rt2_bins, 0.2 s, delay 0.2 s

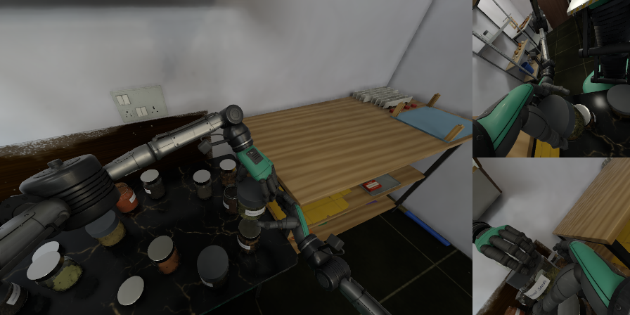R 448 -93 866, 42 91 -2, 91 -42 2, 96, tips 15 -19 120, 21 111 121, 4 112 122, -13 112 119, -28 111 98. L 460 -50 919, 0 0 -100, 66 75 0, 86, tips 15 8 124, 22 -92 125, 5 -93 126, -13 -89 122, -28 -87 109. Base. Head 0 36. Camera 129 0 1336, 76 0 -66, 0 -100 0

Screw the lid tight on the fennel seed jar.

0 123 125 140 117 134 148 0 128 128 128 128 128 128 128 128 128 128 128 128 129 129 128 131 145 126 128 128 136 68 128 128 128 128 128 128 128 128 128 128 128 128 128 128 128 128 128 128 128 128
